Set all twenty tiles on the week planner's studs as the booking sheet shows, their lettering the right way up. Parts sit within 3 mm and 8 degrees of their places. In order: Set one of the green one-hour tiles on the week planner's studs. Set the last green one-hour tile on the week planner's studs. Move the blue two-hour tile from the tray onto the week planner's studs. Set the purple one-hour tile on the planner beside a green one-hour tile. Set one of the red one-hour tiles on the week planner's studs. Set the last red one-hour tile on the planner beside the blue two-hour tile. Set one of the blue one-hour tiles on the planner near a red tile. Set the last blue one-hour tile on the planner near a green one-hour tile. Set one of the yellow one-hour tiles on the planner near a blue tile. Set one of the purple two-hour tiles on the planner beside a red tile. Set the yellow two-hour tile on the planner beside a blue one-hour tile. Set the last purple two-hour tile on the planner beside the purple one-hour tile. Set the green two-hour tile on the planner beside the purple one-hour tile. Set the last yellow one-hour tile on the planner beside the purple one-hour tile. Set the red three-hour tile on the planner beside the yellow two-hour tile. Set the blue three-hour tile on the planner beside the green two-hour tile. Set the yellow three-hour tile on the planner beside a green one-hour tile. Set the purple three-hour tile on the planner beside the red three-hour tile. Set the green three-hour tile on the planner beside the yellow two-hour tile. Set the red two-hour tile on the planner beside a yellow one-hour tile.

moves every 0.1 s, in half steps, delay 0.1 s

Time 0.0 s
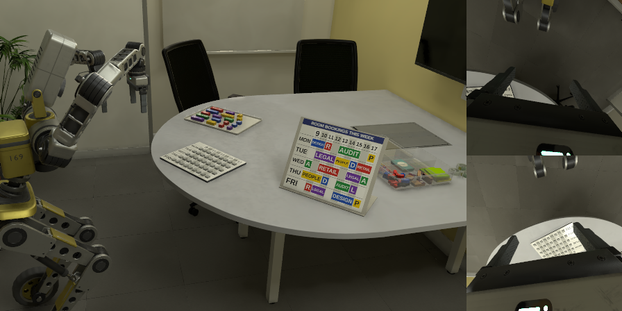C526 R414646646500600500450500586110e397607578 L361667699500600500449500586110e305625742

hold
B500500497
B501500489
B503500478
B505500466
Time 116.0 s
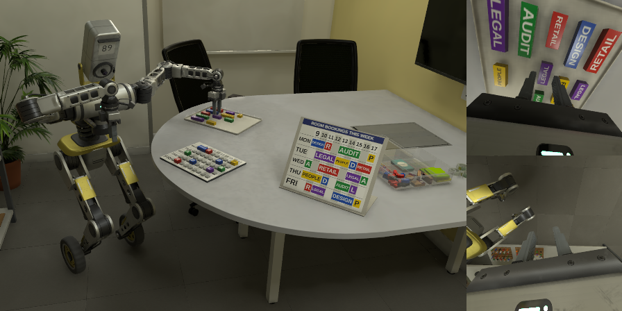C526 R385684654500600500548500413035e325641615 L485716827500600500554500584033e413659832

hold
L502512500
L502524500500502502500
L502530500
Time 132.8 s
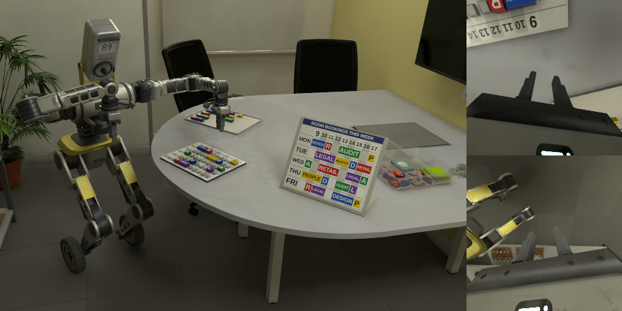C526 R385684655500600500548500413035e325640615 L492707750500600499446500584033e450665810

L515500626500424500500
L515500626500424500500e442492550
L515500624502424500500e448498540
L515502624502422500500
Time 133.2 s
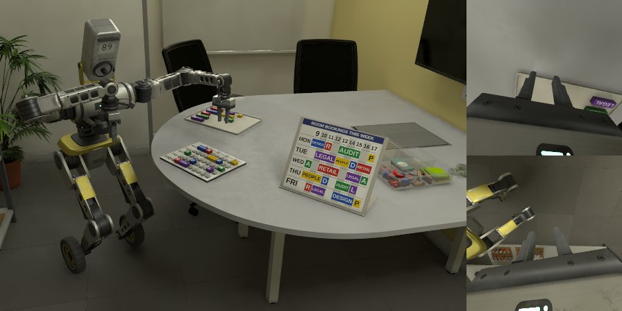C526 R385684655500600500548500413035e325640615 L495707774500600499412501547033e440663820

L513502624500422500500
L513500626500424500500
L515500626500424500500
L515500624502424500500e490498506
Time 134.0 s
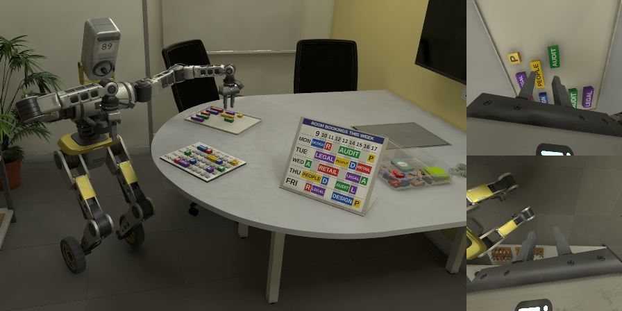C526 R385684655500600500549500413035e325640615 L502708831500600499426499433033e431661825

L510534560502462500500
L506534530502482500500
L504524508
L502514500
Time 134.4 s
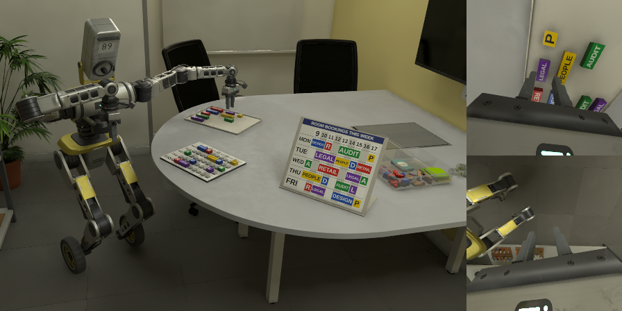C526 R385684654500600500548500413035e325640615 L503715843500600500446499416033e434662824

hold
L502502500500500500500
hold
L500500500
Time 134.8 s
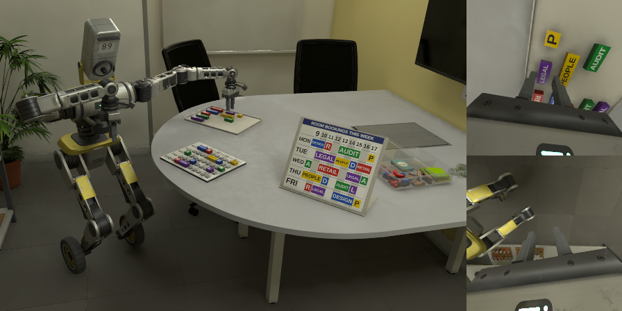C526 R385684654500600500548500413035e325640615 L503716843500600500445500416033e434662824

L500504500e500512500
L500516500
L502526500
L502528500500498500500
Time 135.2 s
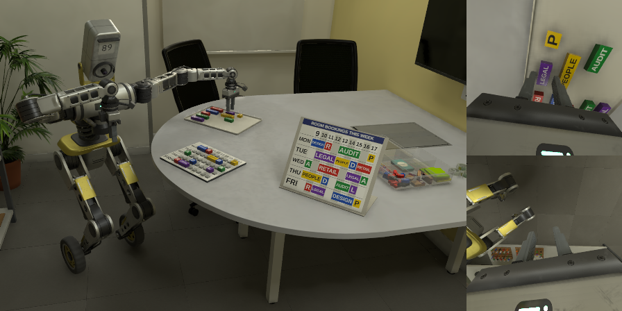C526 R385684654500600500548500413035e325640615 L504718843500600500445500416033e434664824

L502524500
L500514500
hold
hold
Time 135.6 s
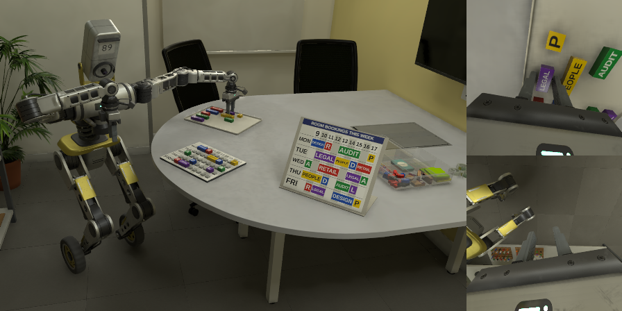C526 R385684655500600500549500413035e325640615 L504723843500600500446500416033e434665823

hold
L500500500500500500467
hold
hold
hold
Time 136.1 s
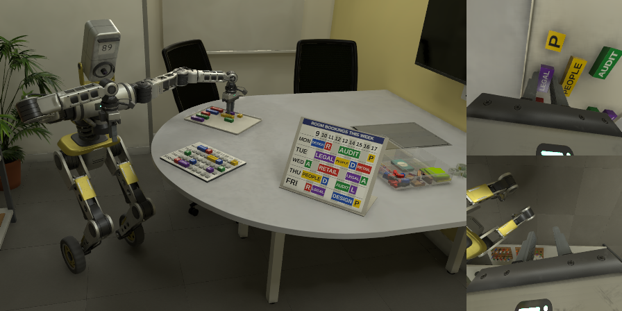C526 R385684655500600500548500413035e325640615 L504722843500600500446500416023e434665823

L500494500
L500480500
L500460494
L498432478
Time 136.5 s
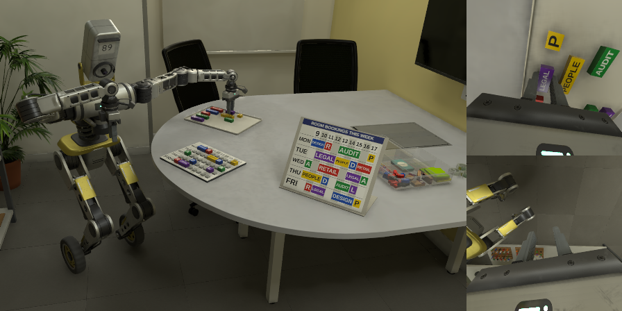C526 R385684655500600500548500413035e325640615 L504720843500600500446500416023e434664823

L494422450500502500500
L490442414502504500500
L488470384e482500510
L489490370500504500500e494508504
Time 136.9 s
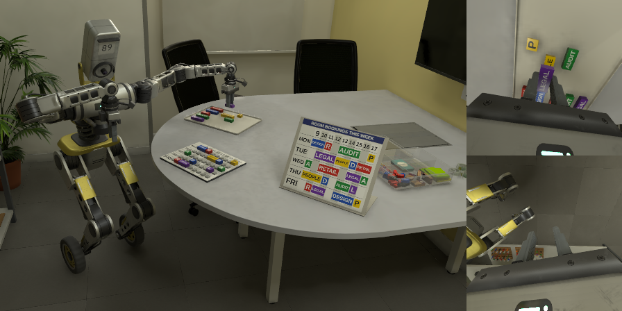C526 R385684654500600500548500413035e325640615 L502706829500600501445501417023e431661825

L489500366498504500500
L487502364498504502500
L487502364
L489502364498504502500
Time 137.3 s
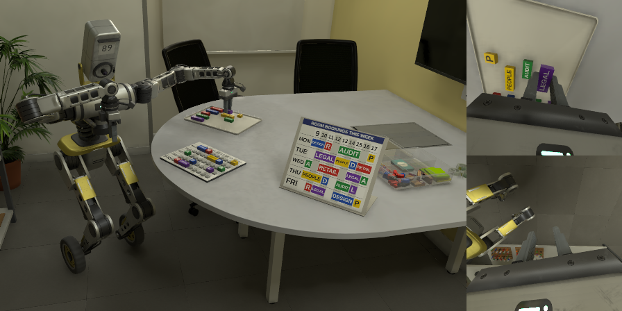C526 R385684655500600500548500413035e325641615 L500705800500600501442501418023e432662825

L489500364498504500500
L487500364498504500500
L487502366
L489502366500504500500
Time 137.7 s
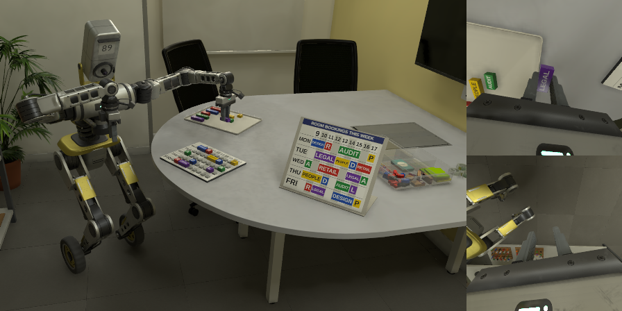C526 R385684655500600500548500413035e325641615 L497706771500600500440500420023e441663818

L489500366500504500500
L489500368498504500500
L487500368498504500500e562518414
L487500366500504500500e558512402
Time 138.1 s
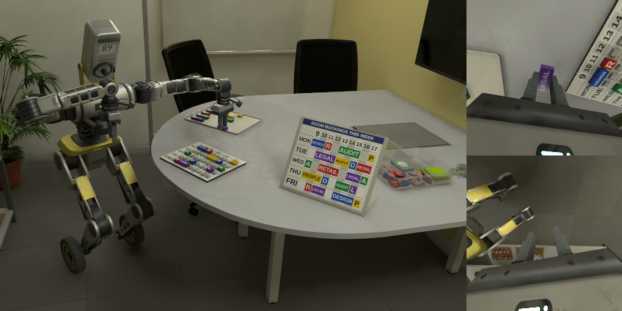C526 R385684655500600500549500413035e325640615 L494706739500600500438500422023e459669799

L489500366500504500500e550508396
L489500366
L489500368498504500500
L487500366
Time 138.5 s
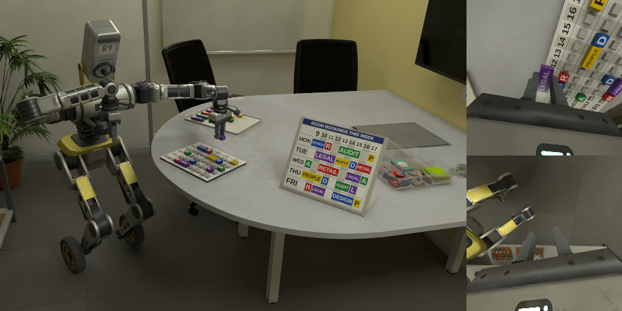C526 R385684655500600500548500413035e325641615 L492706713500600500436500423023e466670781

L487500366500504498500
L487500368500504498500
L489506378498504500500
L492516400
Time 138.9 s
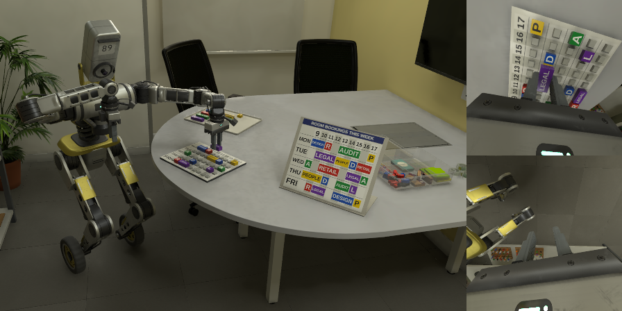C526 R385684654500600500548500413035e325641615 L489706685500600501434500425023e469670754

L494528432
L498536466
L500536490500502500500
L502524500
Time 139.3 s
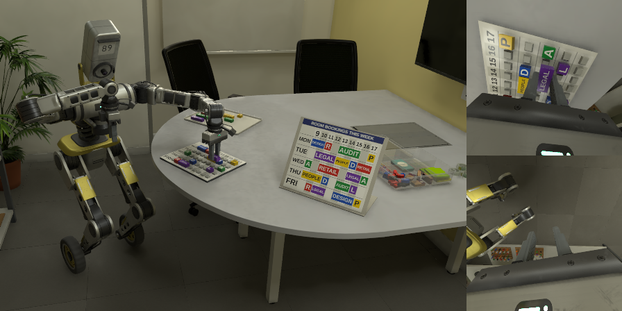C526 R385684654500600500549500413035e325641615 L488712672500600500433500425023e467671740

L500512500
L500506500
hold
hold
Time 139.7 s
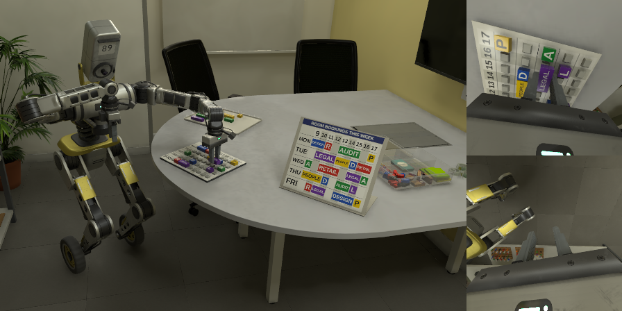C526 R385684654500600500548500413035e325641615 L488715672500600500433500426023e466672740

hold
L502508502
L502518502498500498500
L502526500
L502526500
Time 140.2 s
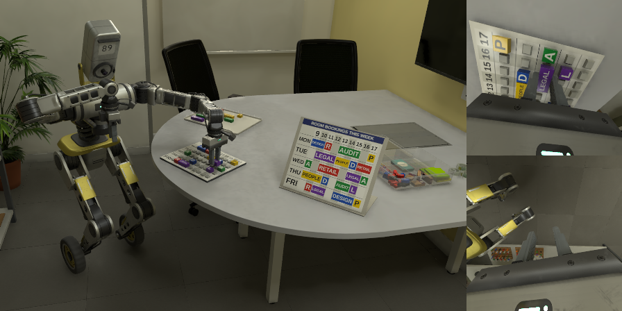C526 R385684654500600500548500413035e325641615 L488717672501600500433500426023e467673740

L500522500
L500514500
L500506500
hold
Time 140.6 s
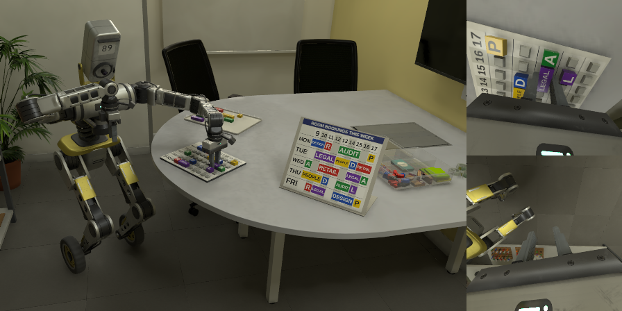C526 R385684655500600500548500413035e325641615 L488721672500600499433500426023e467675741

hold
L500502500500500500510
hold
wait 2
L500492500
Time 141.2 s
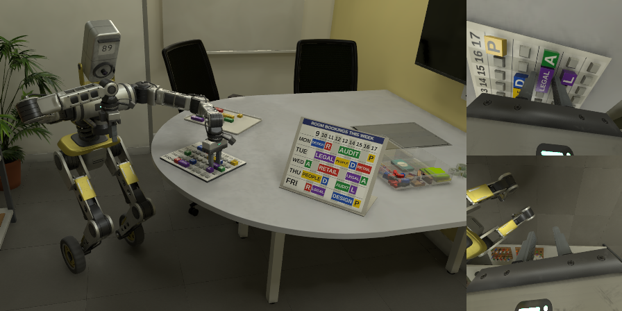C526 R385684654500600500548500413035e325641615 L488721672500600499433500426033e467676741

L500478500
L502454510
L502432528500498500500
L506434558
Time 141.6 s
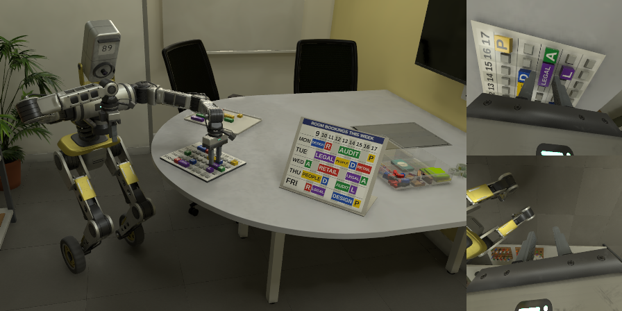C526 R385684654500600500548500413035e325641615 L488714674501600499433500426033e467673741

L510460592502496500500
L512486616
L511498626500496502500
L511500628500496502500
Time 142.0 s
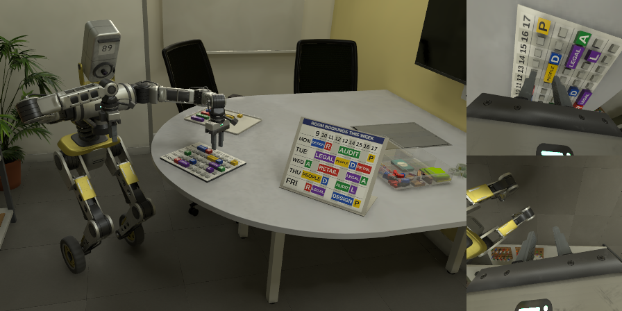C526 R385684655500600500549500413035e325641615 L490707694501600500435500424033e469671758

L513500628500496500500
L513502628500496500500
L513502628500496502500
L511500630502496502500
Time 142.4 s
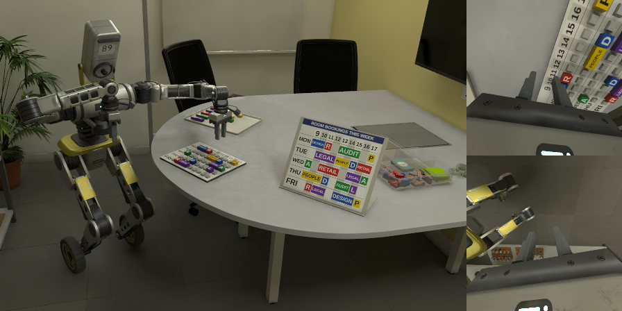C526 R385684655500600500548500413035e325641615 L493707722501600499437500422033e466671784

L511500628502496500500
L513500628502496500500
L513500628500496500500
L513500628500496500500
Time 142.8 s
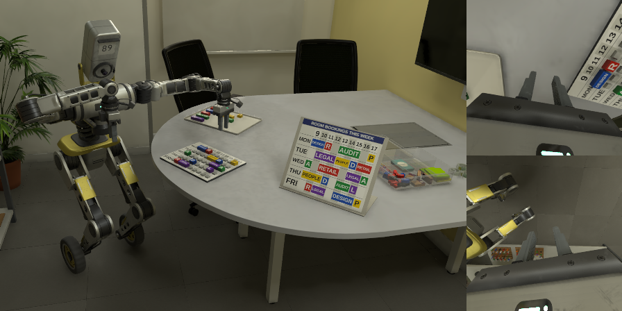C526 R385684654500600500548500413035e325641615 L496707750500600500440500420033e455668805

L511500628500496500500
L513500628502496500500e442488552
L513500628502494500500
L513502626
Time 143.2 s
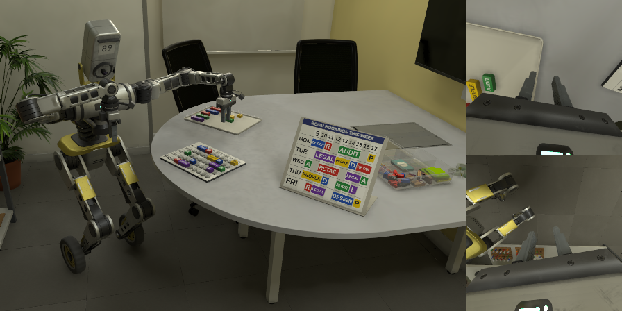C526 R385684654500600500548500413035e325641615 L499707778501600500442500418033e441663818

L513502628500496500500
L511508624500496500500
L512518616500496500500e476498514
L510528592e488504508
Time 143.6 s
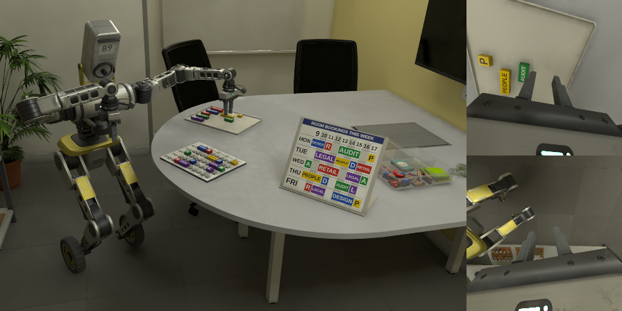C526 R385684655500600500548500413035e325641615 L501708805500600499445499416033e432661824

L506536556502498500500e494504504
L504532526
L502520508
L500510500
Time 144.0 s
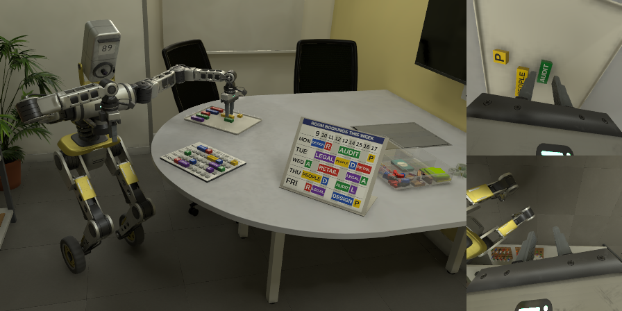C526 R385684654500600500548500413035e325641615 L502715816500600500446500416033e431662825

L500504498
hold
hold
L500514498
L500526498500502500500
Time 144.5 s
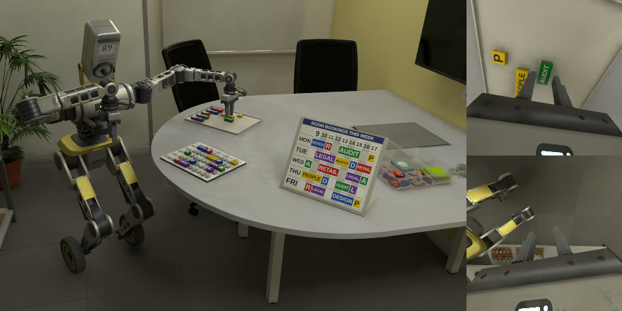C526 R385684654500600500548500413035e325641615 L502716816500600500446500416033e431662825

L500532498
L500528498
L500518500
hold
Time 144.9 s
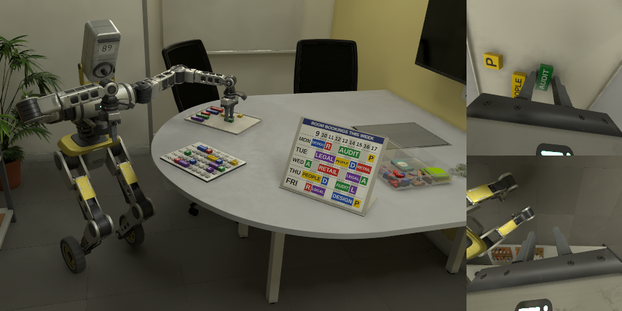C526 R385684655500600500548500413035e325641615 L502722816500600500445500416033e431662825

L500500500
hold
L500500500500500500467
hold
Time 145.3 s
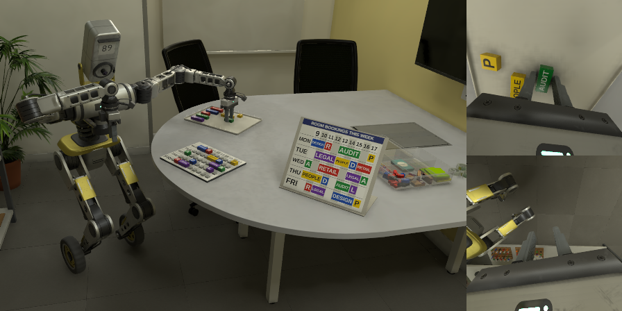C526 R385684654500600500548500413035e325641615 L502723816500600500445500416030e431662825

hold
hold
L500496500
L500484500
L500468498
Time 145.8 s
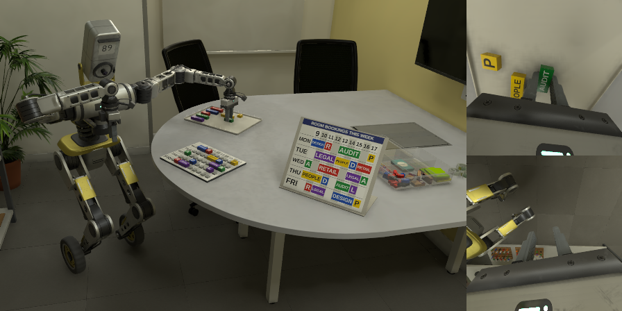C526 R385684655500600500548500413035e325641615 L502721816500600500445500416023e431662825

L496440484
L492420462e500500500
L486434428500502500500
L482464398500504502500
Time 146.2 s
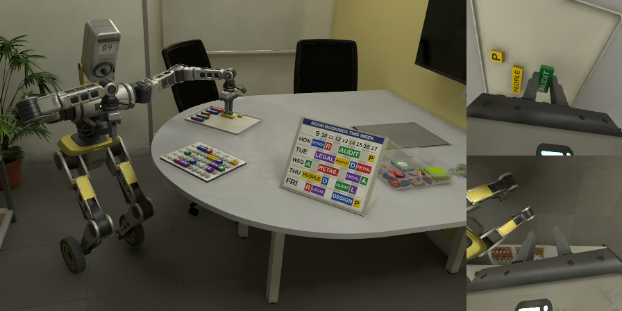C526 R385684655500600500549500413035e325640615 L501708810501600500445500416023e430661826

L481488382500504502500
L479498376500504500500
L477500374500504500500
L477500374498504502500
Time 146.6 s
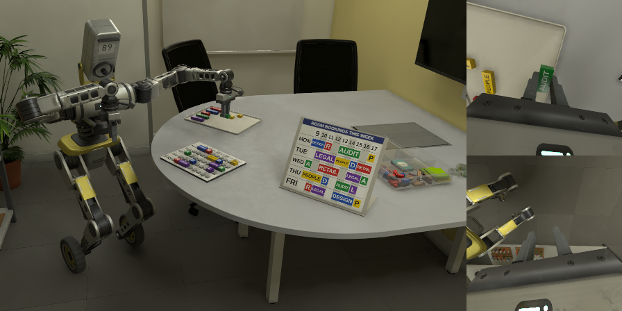C526 R385684655500600500548500413035e325640615 L497706785501600501443501418023e435662823

L479500374498504502500
L479500374500504500500
L477500374500504500500
L477500374498504500500
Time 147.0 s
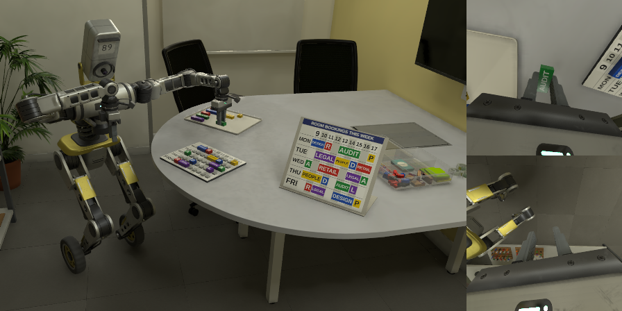C526 R385684654500600500548500413035e325640615 L491706754500600501440501420023e450665811

L479502376498504500500
L479502376
L479500374500504500500
L479498374500504500500e548510394
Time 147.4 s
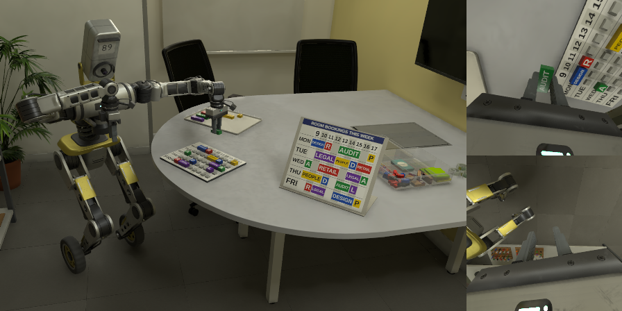C526 R385684655500600500548500413035e325640615 L487706730500600500438500421023e460669797

L477500374500504500500
L477500376498504500500
L477500376498504500500e518500390
L479500374498504500500e510486390
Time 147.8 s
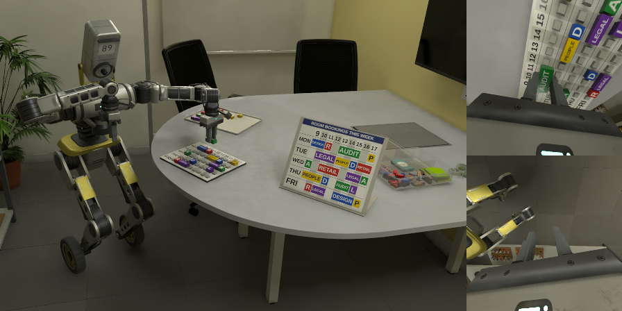C526 R385684655500600500549500413035e325640615 L481706700499600500436500424023e469671768

L479502374500504498500e500484388
L479504380500504498500e492488388
L480510400
L486522426498502500500
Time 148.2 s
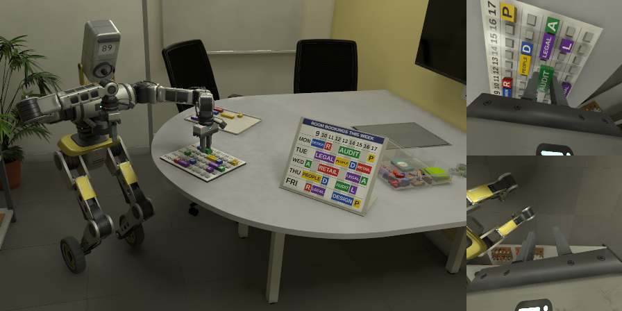C526 R384685654500600500548500413035e325641615 L477707674500600501434501425023e468668744

L494534460498502500500
L498538486
L500528498
L500516500
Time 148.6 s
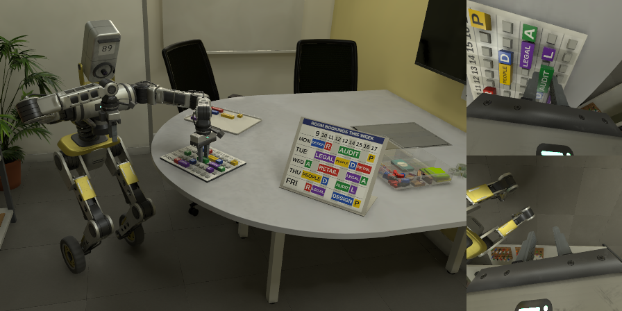C526 R385684655500600500549500413035e325641615 L476714669500600500433500426023e467671740

hold
L502502500
hold
hold
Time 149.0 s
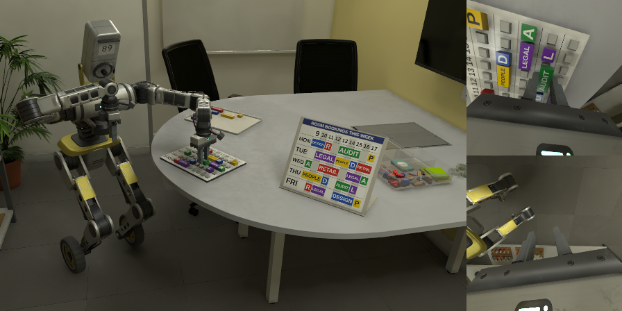C526 R385684655500600500549500413035e325641615 L476715669500600500433500426023e467671740

L500510500
L502520502
L502526502
L500526500
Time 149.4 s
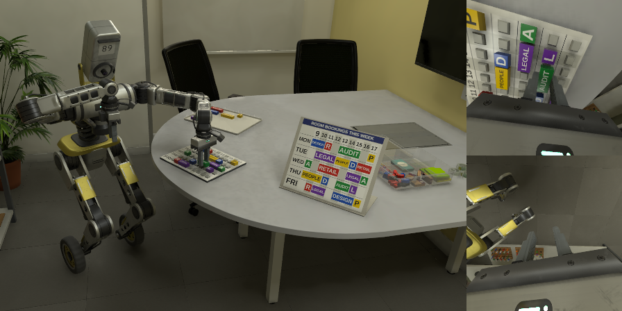C526 R385684655500600500548500413035e325641615 L476718669500600500433500426023e467673740

L500522500
L500514500
L500508500
hold
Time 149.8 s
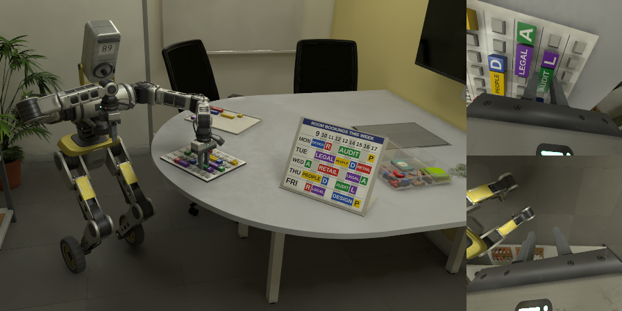C526 R385684654500600500548500413035e325641615 L476721669500600500433500426023e467674740

hold
L500502500500500500510
hold
L500502500
hold
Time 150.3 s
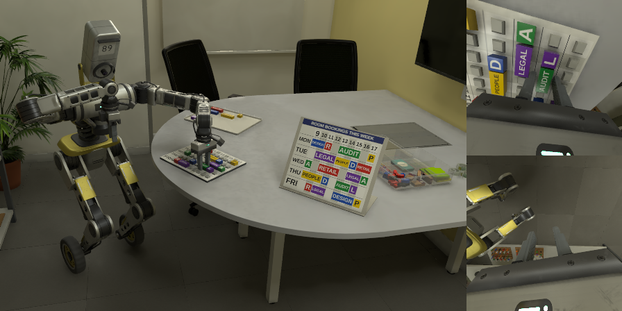C526 R385684654500600500548500413035e325641615 L476721669500600500433500426033e467674740

L500492500
L500478500
L502454510
L508432526
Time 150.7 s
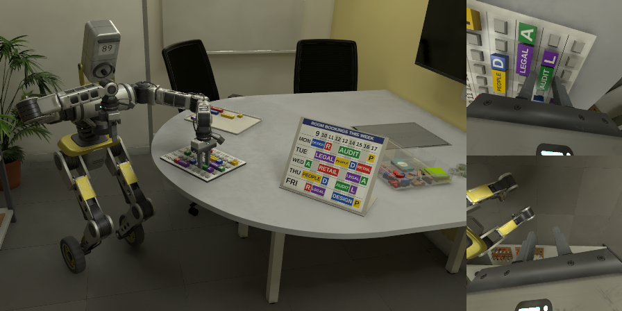C526 R385684654500600500548500413035e325641615 L476718669500600500433500426033e467673740

L516434556500498500500
L522460588
L528484612500496502500
L529496620
